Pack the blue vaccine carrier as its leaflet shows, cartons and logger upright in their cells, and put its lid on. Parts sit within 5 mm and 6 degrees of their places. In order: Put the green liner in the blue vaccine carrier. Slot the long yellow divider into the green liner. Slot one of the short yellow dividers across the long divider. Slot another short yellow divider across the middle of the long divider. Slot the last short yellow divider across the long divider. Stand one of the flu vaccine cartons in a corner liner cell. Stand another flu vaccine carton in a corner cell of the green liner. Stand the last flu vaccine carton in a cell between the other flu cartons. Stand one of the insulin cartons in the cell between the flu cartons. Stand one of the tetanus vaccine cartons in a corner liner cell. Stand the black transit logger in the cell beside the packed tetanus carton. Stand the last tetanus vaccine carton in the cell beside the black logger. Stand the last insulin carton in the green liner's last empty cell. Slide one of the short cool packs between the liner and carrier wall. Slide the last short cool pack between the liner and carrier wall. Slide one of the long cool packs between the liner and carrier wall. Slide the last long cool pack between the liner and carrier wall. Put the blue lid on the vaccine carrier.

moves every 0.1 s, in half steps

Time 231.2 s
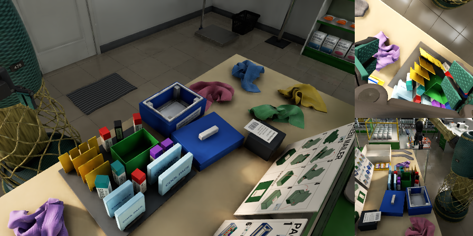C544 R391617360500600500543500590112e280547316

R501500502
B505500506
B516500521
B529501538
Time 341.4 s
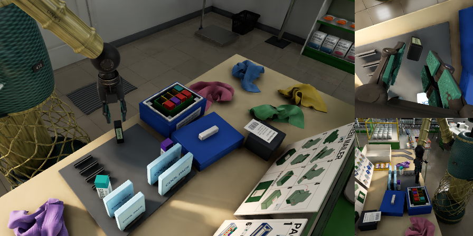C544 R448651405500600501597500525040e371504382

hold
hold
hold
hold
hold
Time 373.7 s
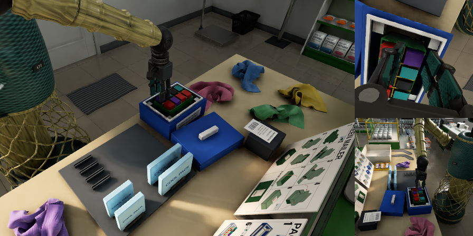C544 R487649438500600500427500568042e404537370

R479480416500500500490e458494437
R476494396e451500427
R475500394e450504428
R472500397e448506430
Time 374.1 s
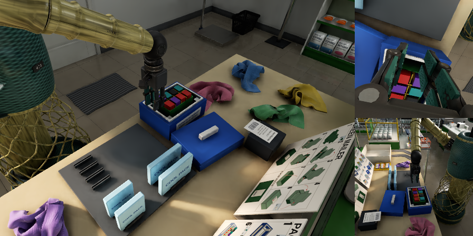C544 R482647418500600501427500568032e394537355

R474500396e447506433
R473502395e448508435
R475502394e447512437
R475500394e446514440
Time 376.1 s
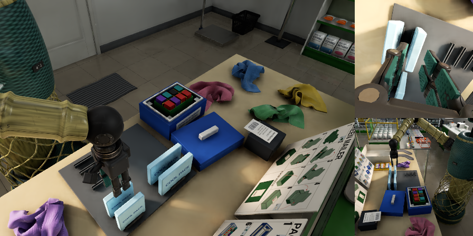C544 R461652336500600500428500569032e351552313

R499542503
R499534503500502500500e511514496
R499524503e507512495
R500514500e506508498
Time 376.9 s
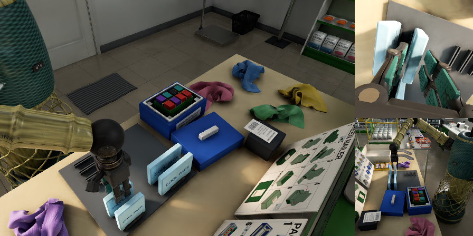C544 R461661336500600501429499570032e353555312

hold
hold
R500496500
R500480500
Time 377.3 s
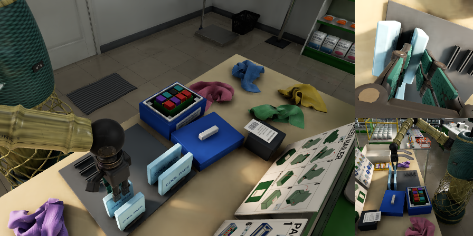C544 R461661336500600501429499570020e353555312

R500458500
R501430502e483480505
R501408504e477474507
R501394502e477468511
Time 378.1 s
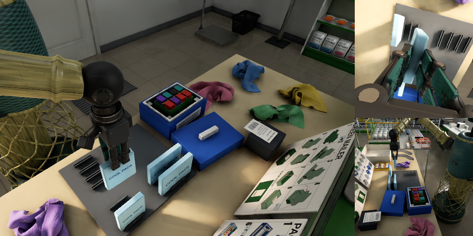C544 R464626343500600500435500576020e349542318

R541486598500532500500e558462552
R545498603500536500500e564466558
R545500603500536500500e563468561
R543498603502536499500
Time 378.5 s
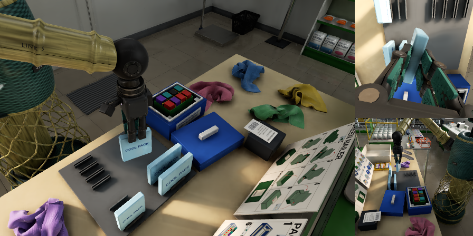C544 R473626364499600500457499590020e362534331

R543498603501536497500
R543498603499536498500e560472571
R543500603500536500500
R544500601502536499500
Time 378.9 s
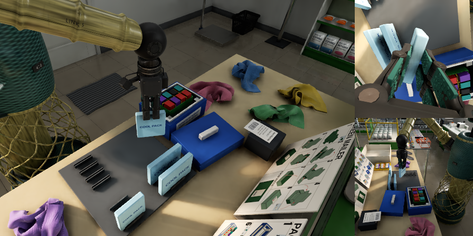C544 R483626386499600500483500598020e376528346

R544498601502536499500
R543498603499534498500e556486581
R543498603499534498500
R544500601502536499500
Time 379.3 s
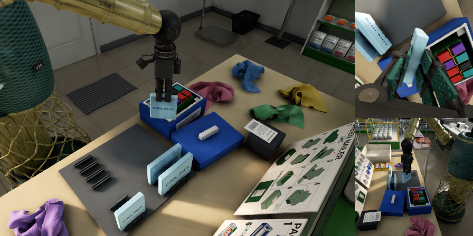C544 R493626408499600500509500600020e388524364

R544498601502536499500e549494586
R544498601499536498500e547498587
R543498601499534498500e544502590
R543498601499534498500e543506593
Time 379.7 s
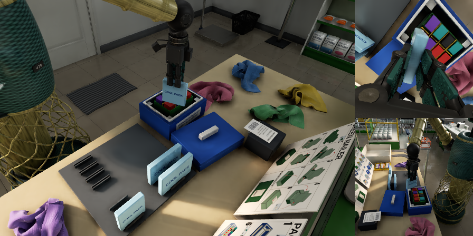C544 R502626430499600500535500594020e399524384

R543498601501536497500
R544498601502536499500
R543500601500536500500
R540502594499534498500e534522585
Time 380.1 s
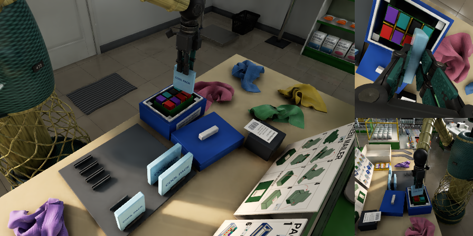C544 R511626449499600500556500583020e407527405

R534506581499532498500
R523510553501520497500
R514514529
R504510509
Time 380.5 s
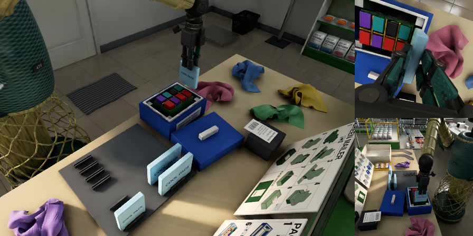C544 R516628462500600500568500573020e412531416

hold
hold
hold
hold
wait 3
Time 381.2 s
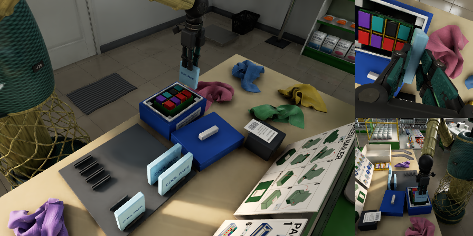C544 R516629462500600500568500573020e412531416

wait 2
R497502499
R497506499
R499510498501500502500
R501514497501500504500
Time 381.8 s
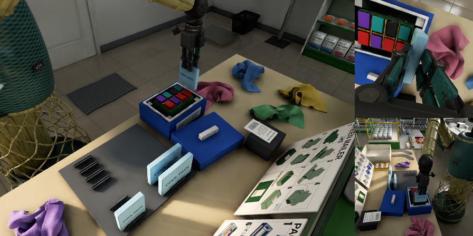C544 R516630462500600500568500573020e413532416

R502522495505500507500
R506530493509500507500
R508532493509500507500
R506530493507500508500
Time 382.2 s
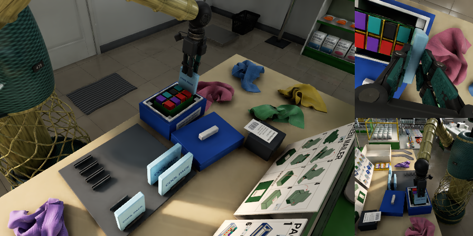C544 R517636460494600506568500573020e417537413

R502522499504500505500
R501514502
R503508497
R504508494
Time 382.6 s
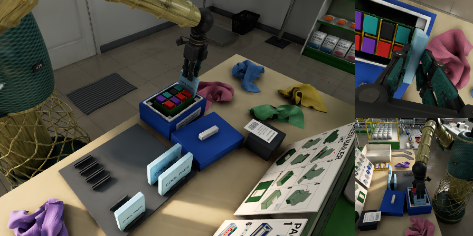C544 R518640460492599507568500573020e419541412

R505510496
R500514500
R492522507495500493500e498496505
R486532514491500488500
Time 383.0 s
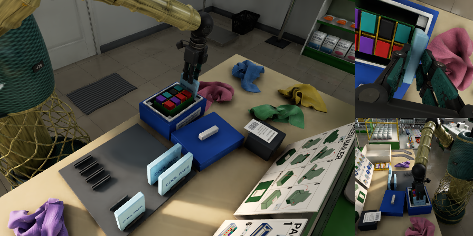C544 R518643459493599507568500573020e419541412

R486540512491500488500
R490542508494500490500
R497532503
R498518501
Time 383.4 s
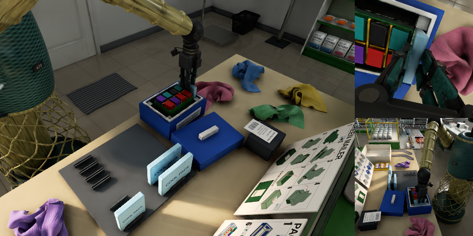C544 R516652462501600501568498573020e419540416

R498508501
hold
hold
hold
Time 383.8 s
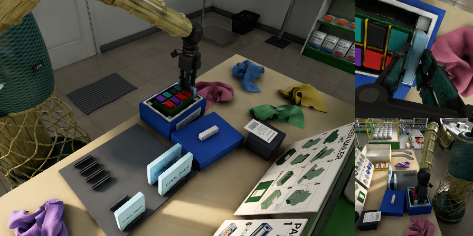C544 R516654462501600501568498573020e419540416

R500500500500500500510
R500500500500500500506
hold
hold
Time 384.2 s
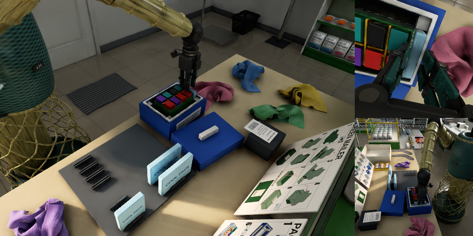C544 R516654462501600501568498573026e419540416

R500496500
R499478496
R494460485500498500500
R483464451500484500500e478474451
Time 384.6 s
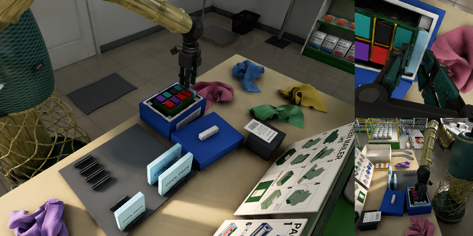C544 R516649460501600501568498574026e417538415

R471480417500472500506e476476419
R469492396500466500500e471480406
R467498395500466500500e469486407
R464500398498466501500e469490407
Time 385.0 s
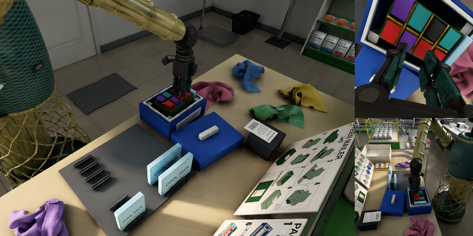C544 R508647438501600502546498589032e411533397

R466500397498466501500
R467502395499466503500
R465502396499466503500
R466500397498466501500e460504410
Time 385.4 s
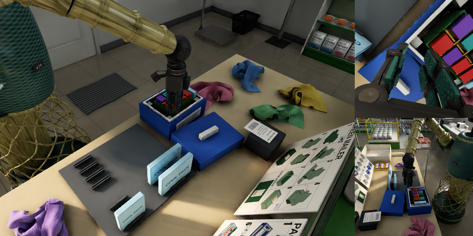C544 R501647418501600502525498597032e403532377

R466498397498468501500
R465500396498468501500
R467500397500466500500e454512417
R466500399501466502500e453518415
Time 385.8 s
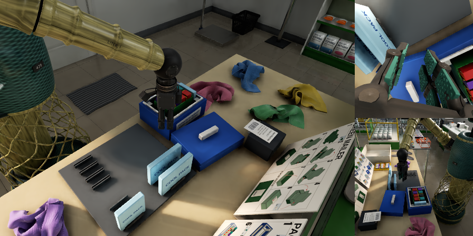C544 R493647393501600502496498600032e394534358

R465502396498466501500e451520420
R465502396498466501500e451520425
R466500397498468501500e450520429
R466500397498468501500e449522432
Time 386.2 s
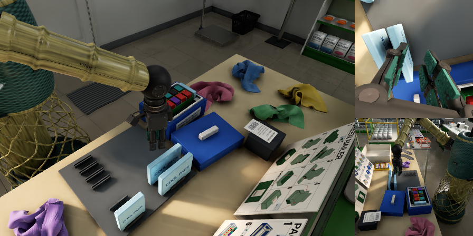C544 R485648370500600501472499596032e382538341

R466502397498466501500e448526435
R467500397498466501500e448526439
R466500397498466501500e447526442
R466500399498466501500e445528444
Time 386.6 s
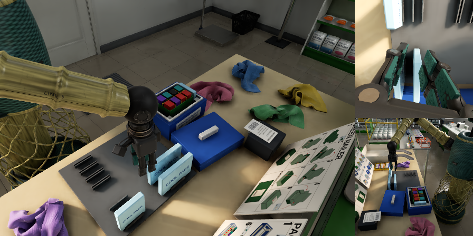C544 R478648348500600501448499585032e370544327

R466500399498468501500e448530450
R469502405498470501500e452530457
R472504419498472501500e459526462
R482510445498480501500
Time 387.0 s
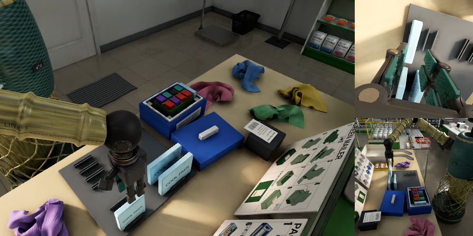C544 R471649328500600501430500572032e360551317

R491514471
R496512491498498501500
R499504498
hold
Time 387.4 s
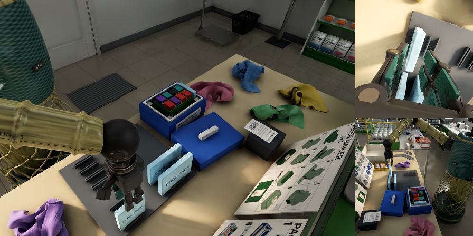C544 R471651326500600500429500570032e358552316

hold
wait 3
R501498504
hold
hold
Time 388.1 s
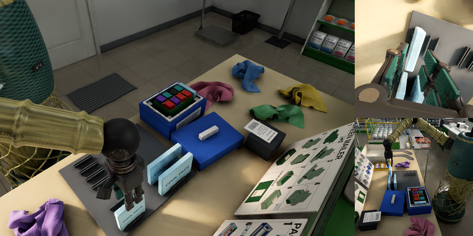C544 R471651326500600500429500570032e359552316

R499498503
hold
hold
R500518500
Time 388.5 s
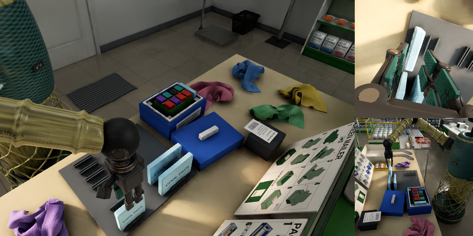C544 R471651326500600500429500570032e359552316

R498536501
R499542503
R501536502
R501524502e504516494
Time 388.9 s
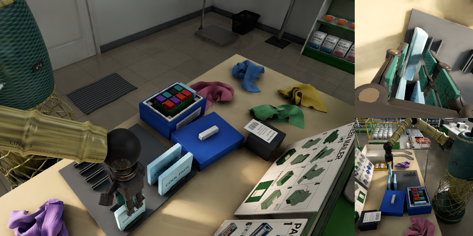C544 R471660326499600500429500570032e361554316

R499514503500500500478e500512494
R498506501e499506496
hold
hold
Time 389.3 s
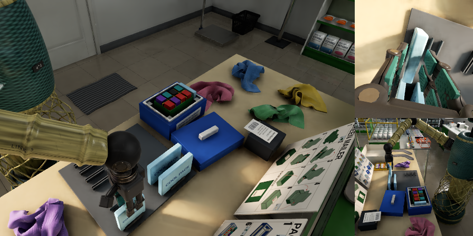C544 R471661326499600500429500571030e361556315

hold
hold
R500496500
R501482502
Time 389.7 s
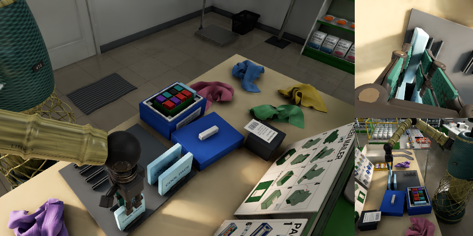C544 R471661326499600500429499570020e361556315

R501462502
R500432504
R501410508
R504400520e482466514
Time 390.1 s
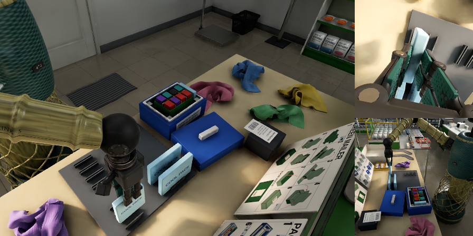C544 R471646327500600500429500570020e358551316

R505402535500502500500
R508414557500516500500
R511428577500534500500
R514450594500546500500e523450547
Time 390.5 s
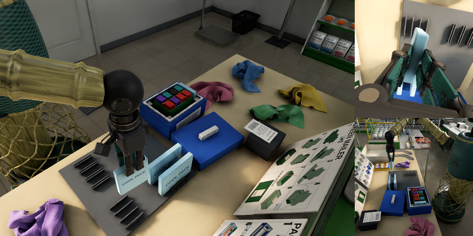C544 R473629341500600500442500582020e358541323

R515468602500550500500e529452551
R516486604501550502500e536454557
R516494604502548499500e537458561
R515496608502546499500e536460563
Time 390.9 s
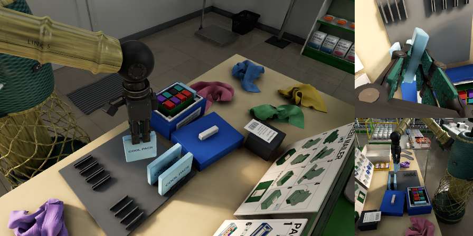C544 R476626363500600500476500597020e365531335

R513496609500544500500e537462567
R514498606500544500500
R516500605502544499500
R516498605502546499500e537466578
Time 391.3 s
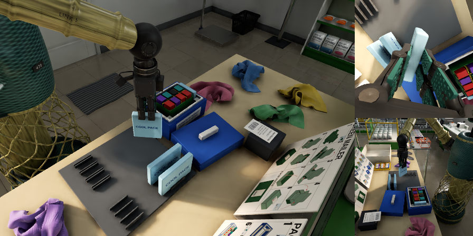C544 R480626386500600500509500600020e373522351

R516498605500546500500e536470580
R516498605500544500500e534472585
R514498606500544500500e531472589
R514496606502544499500e530474591
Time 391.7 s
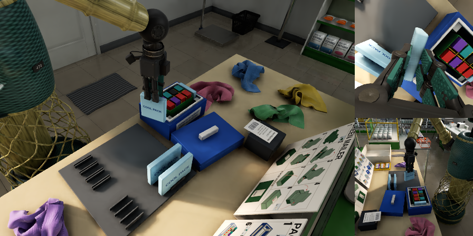C544 R483626409499600500542500591020e381516370

R516498604501544497500e528478592
R514502594499544498500e526484587
R511506582500540500500
R507512555502524499500
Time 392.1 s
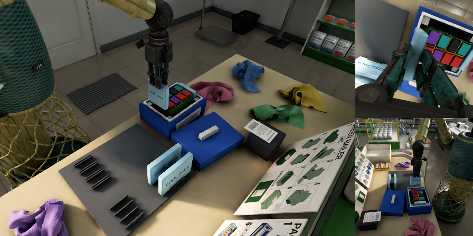C544 R486627428500600500567500574020e387512389

R505514528502508499500
R501510508
R501502502500500500500
hold
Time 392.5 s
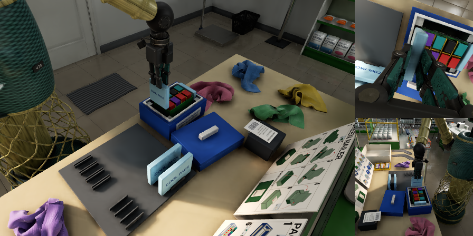C544 R487629430500600500568500573020e389513392

hold
hold
hold
hold
R498498501
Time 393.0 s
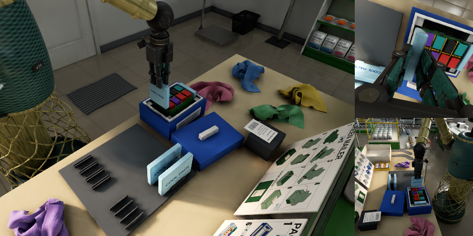C544 R487629430500600500568500573020e389513392

R497500499
R499500498
hold
hold
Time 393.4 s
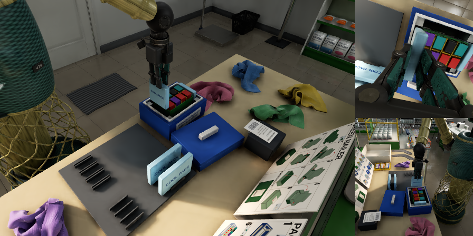C544 R486629430500600500568500573020e389513392

hold
R501502502
R503508501503500501500
R506520500505500507500
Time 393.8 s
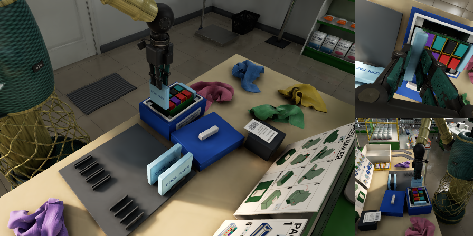C544 R487630430499600501568500573020e389513392

R509530494508500510500
R508532493510500509500
R506528493509500507500
R501520497504500505500
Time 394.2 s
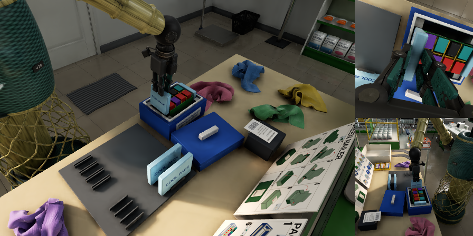C544 R488637429492599508568500573020e395520387

R500516500
R504510499
R505508496
R503510497
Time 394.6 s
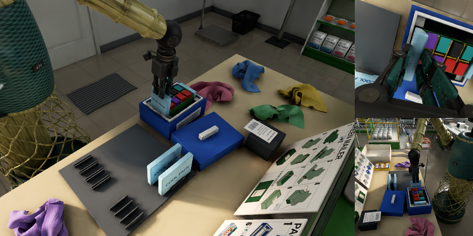C544 R489639428492599508568500573020e397521387

R500514500e505506496
R492524507493500494500e503498512
R486536512489500489500e498488533
R484544513490500491500
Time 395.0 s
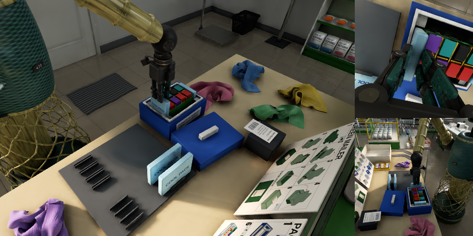C544 R487646430497600503568500573020e397521390

R488546509491500495500
R497538503495500498500
R500526500497500499500
R498510501
